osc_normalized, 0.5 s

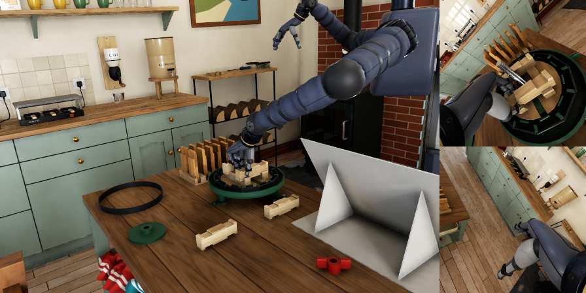R 530 -302 489, 0 0 -100, 100 0 0, 96, tips 15 -12 123, 21 106 124, 4 106 125, -13 107 122, -28 104 102. L 506 361 109, 2 0 -100, -85 53 -2, 20, tips 16 -29 124, 24 -64 125, 7 -64 125, -10 -43 56, -22 -42 51. Base. Camera 62 1389 560, 44 -85 -30, -90 -44 -7

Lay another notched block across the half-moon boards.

[0.000, 0.000, 0.000, 0.000, 0.000, 0.000, -1.00, 0.000, 0.000, 0.000, 0.000, 0.000, 0.000, 0.000, 0.000, 0.000, 0.000, 0.000, 0.000, 0.000, 0.000, 0.000, 0.004, -0.001, 0.009, 0.000, 0.000, 0.000, 0.43, -0.013, 0.177, 0.057, 0.012, -0.099, 0.027, 0.006, -0.103, 0.035, 0.000, 0.000, 0.000, 0.000, 0.000, 0.000, 0.000, 0.000, 0.000]
